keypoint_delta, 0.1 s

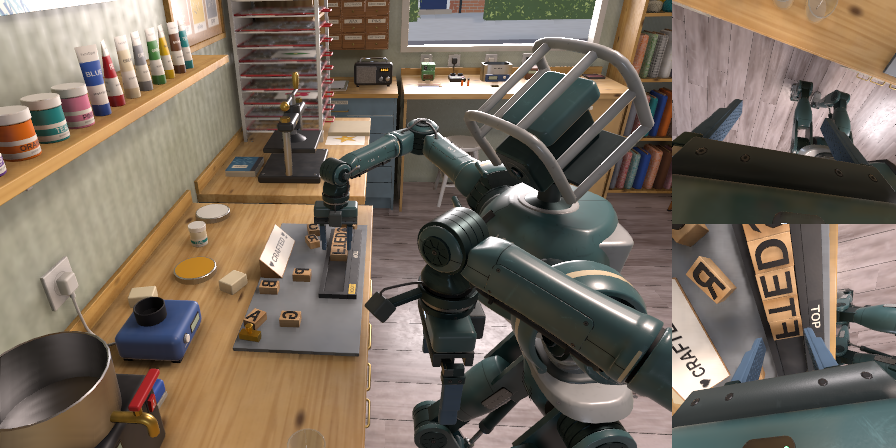R -14 655 1095, -1 100 -1, 100 1 -5, 55. L 123 478 456, 0 100 0, 0 0 100, 110. Base. Camera 721, -1 48 88, 100 2 0

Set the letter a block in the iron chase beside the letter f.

R471493463501500487501500513 L500500500 B500500500
